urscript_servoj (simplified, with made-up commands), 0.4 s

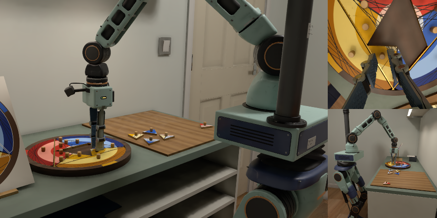R joints -36 43 -4 100 3 37 -47, 458 274 53, 1 0 -100, 97 -23 1, 24. Torso joints 397. Base. Camera -410 918 410, 66 -72 -22, -73 -68 4
servoj([-0.6208, 0.7468, -0.0631, 1.7518, 0.0595, 0.6416, -0.8129])
rq_move(211)
set_torso([0.397])
set_base([0.000, 0.000, 0.0000])

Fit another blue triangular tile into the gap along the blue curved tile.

servoj([-0.5526, 0.6590, -0.1382, 1.8211, 0.1278, 0.6744, -0.6698])
set_base([0.000, 0.000, 0.0001])
